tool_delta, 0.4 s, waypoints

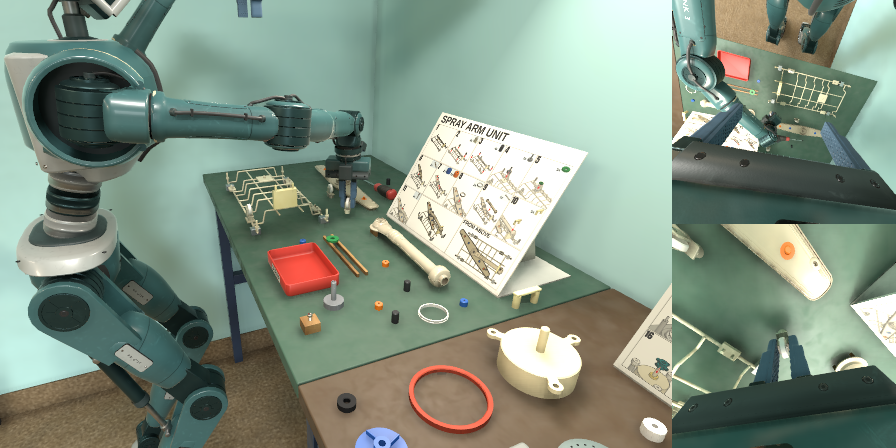R 32 425 1058, 1 100 0, 98 -1 -21, 15. L -177 -27 980, -1 100 1, -40 -2 92, 110. Base. Camera 466, 0 42 91, 100 0 0

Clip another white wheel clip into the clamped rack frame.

R499488466500500489485 L500500500 B500500500
